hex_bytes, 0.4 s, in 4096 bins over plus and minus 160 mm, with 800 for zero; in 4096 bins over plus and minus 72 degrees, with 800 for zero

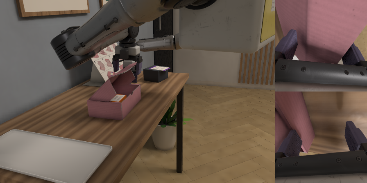R -57 352 1149, -8 97 -24, 28 26 92, 94. L -58 246 973, -7 100 3, 94 8 -33, 94. Base. Camera 1207, -2 34 94, 100 5 0

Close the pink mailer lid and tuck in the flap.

80080080080080080000380279496B8DB7FC801013800800800
